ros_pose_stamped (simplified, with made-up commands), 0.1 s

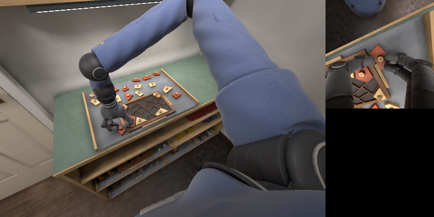R 580 -50 869, 0 -1 -100, 46 89 -1, 21, tips 0 -22 159, 15 22 160, -15 22 160. Base. Camera 125 -45 1435, 59 -35 -73, -51 -86 0
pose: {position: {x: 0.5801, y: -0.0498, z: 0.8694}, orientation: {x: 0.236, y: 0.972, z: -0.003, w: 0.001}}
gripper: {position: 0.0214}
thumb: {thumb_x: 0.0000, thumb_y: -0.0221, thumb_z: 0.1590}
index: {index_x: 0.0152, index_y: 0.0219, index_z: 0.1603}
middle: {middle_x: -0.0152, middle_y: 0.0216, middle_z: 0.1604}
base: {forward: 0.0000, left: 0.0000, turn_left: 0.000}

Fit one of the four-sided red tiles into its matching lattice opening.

pose: {position: {x: 0.5804, y: -0.0503, z: 0.8590}, orientation: {x: 0.237, y: 0.972, z: -0.003, w: 0.002}}
gripper: {position: 0.0148}
thumb: {thumb_x: 0.0000, thumb_y: -0.0197, thumb_z: 0.1589}
index: {index_x: 0.0152, index_y: 0.0169, index_z: 0.1603}
middle: {middle_x: -0.0152, middle_y: 0.0166, middle_z: 0.1604}
